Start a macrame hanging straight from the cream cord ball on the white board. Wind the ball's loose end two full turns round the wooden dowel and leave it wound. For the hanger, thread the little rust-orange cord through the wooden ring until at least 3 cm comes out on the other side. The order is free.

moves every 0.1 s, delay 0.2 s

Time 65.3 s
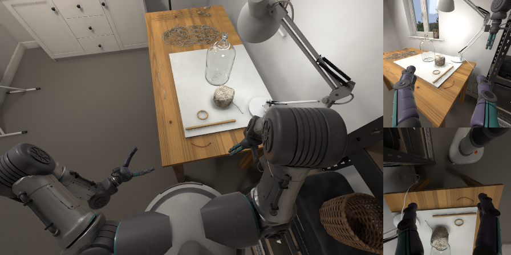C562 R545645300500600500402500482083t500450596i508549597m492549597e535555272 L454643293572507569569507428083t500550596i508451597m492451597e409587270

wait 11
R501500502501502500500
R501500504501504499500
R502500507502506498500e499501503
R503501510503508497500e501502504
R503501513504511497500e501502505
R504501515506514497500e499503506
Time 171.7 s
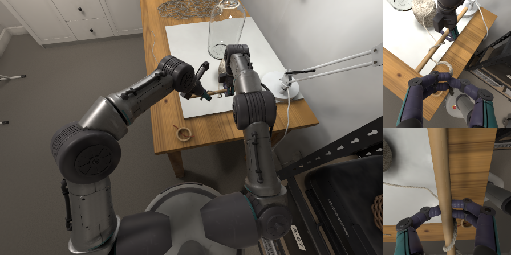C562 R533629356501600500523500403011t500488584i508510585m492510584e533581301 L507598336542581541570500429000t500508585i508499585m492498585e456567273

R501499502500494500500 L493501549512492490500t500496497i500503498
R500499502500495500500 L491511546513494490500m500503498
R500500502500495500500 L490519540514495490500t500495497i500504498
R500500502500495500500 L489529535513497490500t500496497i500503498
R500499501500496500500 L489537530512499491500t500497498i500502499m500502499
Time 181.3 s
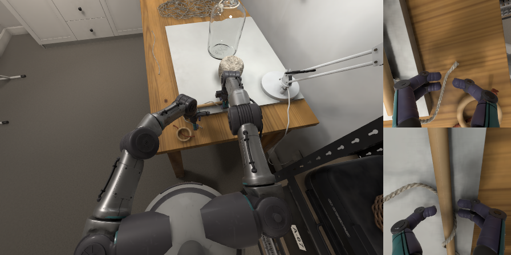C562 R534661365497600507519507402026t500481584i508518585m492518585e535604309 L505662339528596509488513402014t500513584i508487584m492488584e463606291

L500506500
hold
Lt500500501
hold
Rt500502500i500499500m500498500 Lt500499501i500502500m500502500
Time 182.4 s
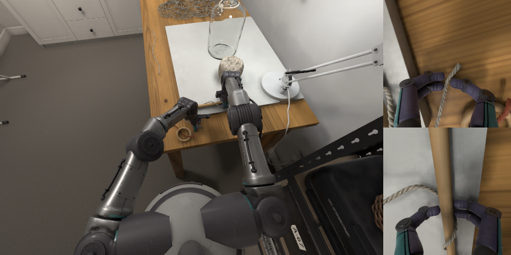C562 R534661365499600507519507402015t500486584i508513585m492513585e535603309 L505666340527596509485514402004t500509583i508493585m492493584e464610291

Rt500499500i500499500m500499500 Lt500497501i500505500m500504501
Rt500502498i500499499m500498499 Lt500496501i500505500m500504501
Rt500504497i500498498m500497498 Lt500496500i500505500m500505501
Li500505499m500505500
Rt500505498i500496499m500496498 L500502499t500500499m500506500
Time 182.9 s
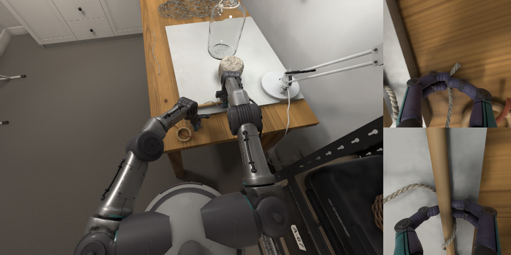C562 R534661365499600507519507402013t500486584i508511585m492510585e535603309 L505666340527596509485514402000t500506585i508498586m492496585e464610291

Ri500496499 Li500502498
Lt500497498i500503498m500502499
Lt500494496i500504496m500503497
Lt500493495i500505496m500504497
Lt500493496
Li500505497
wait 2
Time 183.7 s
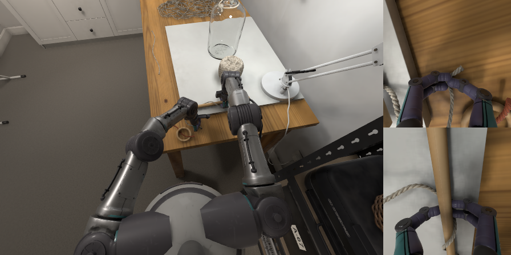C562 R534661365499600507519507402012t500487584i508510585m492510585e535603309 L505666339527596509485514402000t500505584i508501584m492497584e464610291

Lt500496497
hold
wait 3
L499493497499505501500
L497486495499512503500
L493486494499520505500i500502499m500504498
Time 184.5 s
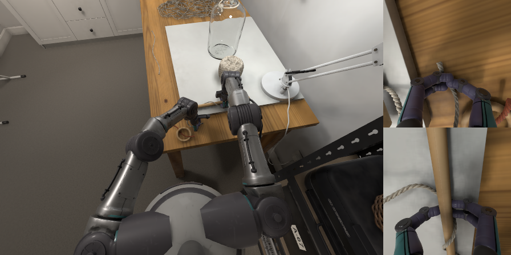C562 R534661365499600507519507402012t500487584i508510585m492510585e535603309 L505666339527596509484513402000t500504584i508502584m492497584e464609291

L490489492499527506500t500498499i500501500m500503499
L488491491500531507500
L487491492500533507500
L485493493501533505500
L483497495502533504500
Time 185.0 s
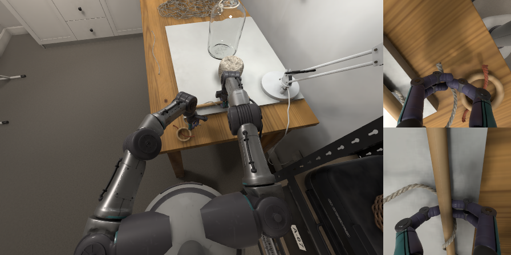C562 R534661365499600507519507402012t500487584i508510585m492510585e535603309 L500660335518598497441509420000t500505584i508502584m492497585e463605291

L482499496503534504500e485496502
L483499496503534503500
L483499497502533503500
L482499497503533503500
L481501500503534502500
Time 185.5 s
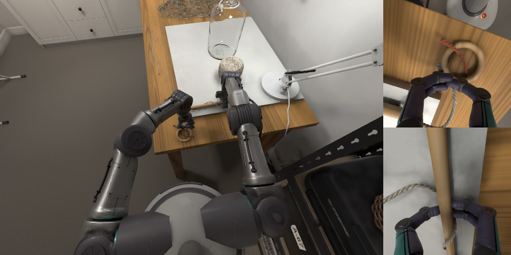C562 R534661365499600507519507402012t500487584i508510585m492510585e535604309 L491658333507600494405505471000t500505584i508502584m492497585e456602292

L481503504503534501500
Ri500496498 L481504505502533500500
L481504505502533500500
L482504506503534500500
L483504508503534500500
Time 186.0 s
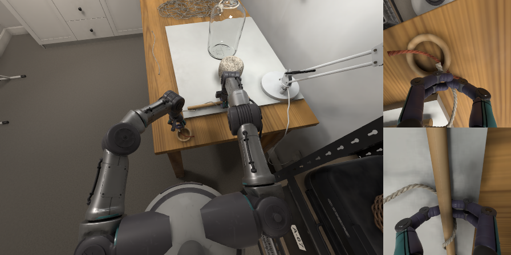C562 R534661365499600507519507402012t500487584i508510585m492510585e535604309 L481660334502600496406503533000t500505584i508502584m492497585e449602292

L485506510502533500500
L487507513501531501500
L490506512501527501500
L492506510501523501500
L494507507500518501500
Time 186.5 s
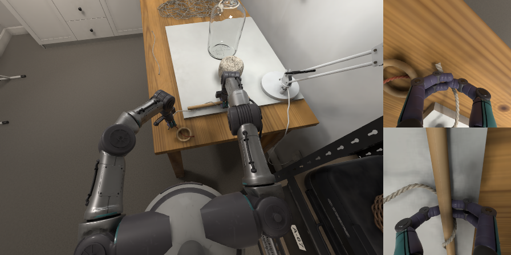C562 R534661365499600507519507402012t500487584i508510585m492510585e535604309 L472663340500600499441501581000t500505584i508502584m492498585e448607292

L496508505500513500500
L498505502500507500500
hold
L500501500500501500500
hold
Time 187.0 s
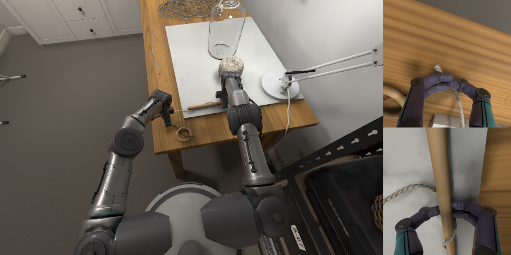C562 R534661365499600507519507402012t500487584i508510585m492510585e535604309 L470666343500600500463500593000t500505584i508502584m492498585e451611292

hold
Lt500497498
Rt500505498i500495496m500495497
Rt500509496i500492495m500492496 Lt500500499i500497500m500499499
Rt500510495i500491495m500491495 Lt500505500i500490501m500493500
Lt500509501i500487501m500490500
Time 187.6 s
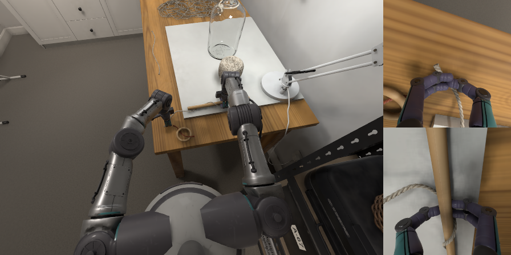C562 R534661365499600507519507402012t500487584i508510584m492510584e535604309 L470666343500600500464500593000t500505584i508502584m492498585e451611292

Rt500510495 Lt500509501i500486501m500490500
Li500488501m500494500
Rt500510494 Lt500502499i500490501m500497500
Li500492501
L500499499m500499500
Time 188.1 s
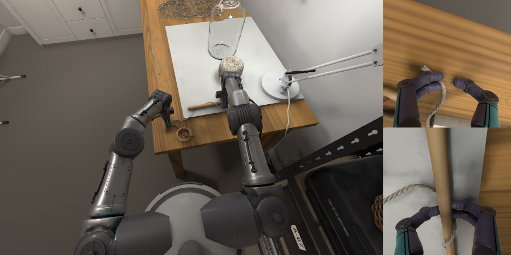C562 R534661365499600507519507402011t500487584i508509584m492509584e535604309 L470666343500600500464500593015t500514585i508488584m492487585e451611292

hold
L500496500500498500500i500502500m500501500
L500485500500490500500i500504500m500501500
L500477500501481500500i500505500
L500482500501468500500i500503500e495491500
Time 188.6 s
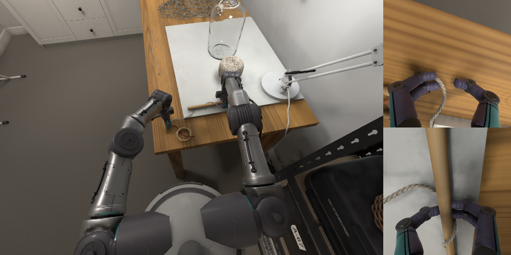C562 R534661365499600507519507402011t500487584i508509584m492509584e535604309 L470665343500600499461500592018t500514584i508483585m492486585e450609292

L500491500500456500500
L499495500500451500500
L499496500500451500500
L500497499500451500500
L500497499500451500500
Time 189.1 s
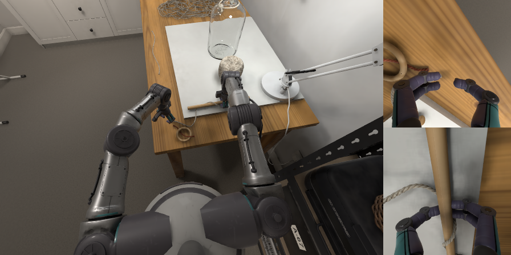C562 R534661365499600507519507402011t500487584i508509584m492509584e535603309 L470658343500600500410500543016t500514584i508486585m492487585e449605292

L500498500500451500500
L500500500499451500500
L500500500499451499500
L500500499500451499500e496499500
L500500499500451500500
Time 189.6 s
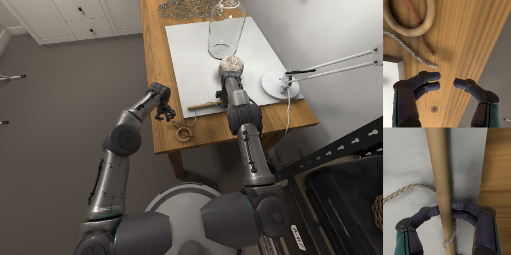C562 R534661365499600507519507402011t500487584i508509584m492509584e535604309 L470657343500600499411500454016t500514584i508486585m492487585e451604292

L499500500499451500500
L500501500500451499500
L499503500501451498500
L499504500501451497500
L500504499500453497500
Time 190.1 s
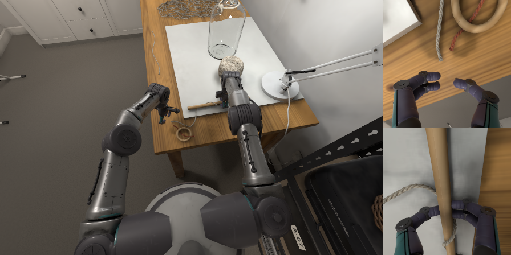C562 R534661365499600507519507402011t500487584i508509584m492509584e535604309 L470658343502600500483500402016t500514584i508486585m492487585e449603292

L500503499500460498500e494499500
L499502500500469498500
L499501500500483499500
Rt500511493i500492497m500492496 L500500500500494500500
hold
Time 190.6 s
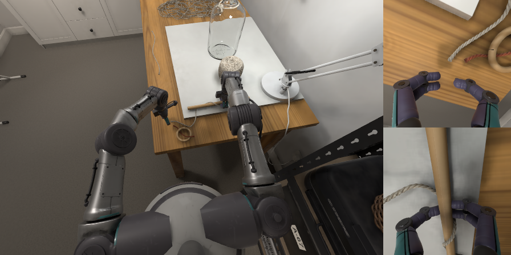C562 R534661365499600507519507402011t500487584i508509584m492509584e535604309 L469660343506600503552499415016t500514584i508486585m492487585e447602292

hold
R499499501 L501499500500506500500
R498499502 L502500501500511500500
R496499502 L502501502500515500500
R494499502501500500500i500491495m500490495 L502501502500517501500
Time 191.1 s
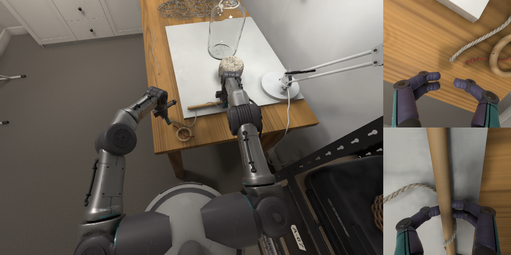C562 R534661366499600507519507402011t500488584i508510585m492510585e535605309 L470660343506600503549500413016t500514584i508486585m492487585e448603292

R492499502502500500500 L502500502500517501500
R492499502502500500500 L503500501500517500500
R492499501502500501500 L503501502500518500500
R493499500502500501500 L502500502500518500500
R494499500502500500500 L502500502500517500500
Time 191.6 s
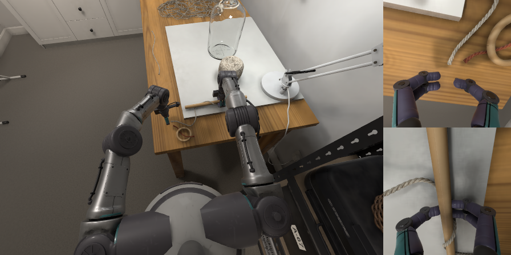C562 R531661367499600509519510402011t500488584i508509584m492509585e533606309 L471660344506600501520500402016t500514584i508486585m492487585e452607292

R494500500502500500500 L502500502500516501500
R495500500 L503501501500514501500
R496499500501500500500 L502500501500511500500
L500500501500506500500
hold
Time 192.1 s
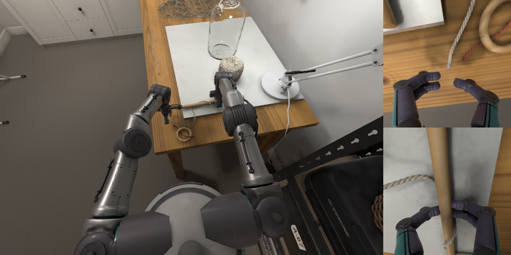C562 R527661367498599513519513403011t500488584i508509584m492509585e531604308 L472661345505600499490500400016t500514584i508486585m492487585e457612292

R500500500
hold
hold
L502500499501504500500
L504501499501508500500
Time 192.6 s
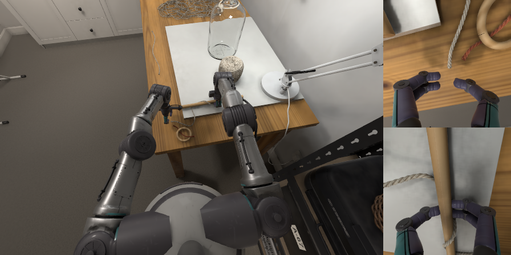C562 R527661367498599513519513403011t500488584i508509584m492509585e531604308 L472661345505600499487500401016t500514584i508486585m492487585e458613292

L505501499501511499500
L507502499502514499500
L507502499503516500500
L507502498503517500500
L507502498502516499500
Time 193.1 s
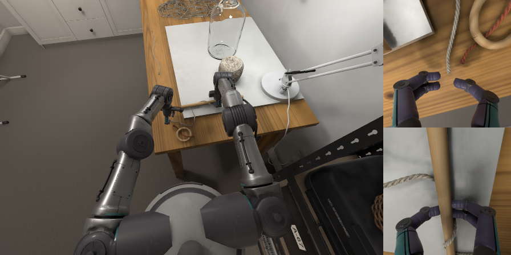C562 R527661367498599513519513403011t500488584i508509584m492509585e531604308 L475662345506600501468503405016t500514584i508486585m492487585e457610292

L507502499502515499500
L506502499502514500500
L505501499502512500500
L504503499501509500500
L503506499501506500500
